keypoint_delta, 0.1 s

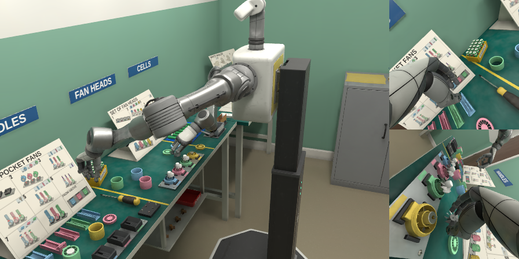R -119 821 1596, -51 84 19, -54 -14 -83, 35, tips 14 25 134, 26 76 136, 7 77 135, -11 44 67. L -426 694 1157, 0 100 0, 79 0 -61, 22, tips 15 -32 134, 26 -69 135, 7 -70 135, -11 -44 71. Base. Camera 863, -1 40 92, 100 4 0

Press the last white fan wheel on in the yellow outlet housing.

R503475498493498488508503512t500509498i499494499m500497499r500500497 L500500500503500497496500502t500500500i500500500m500501500r500500500 B500500500
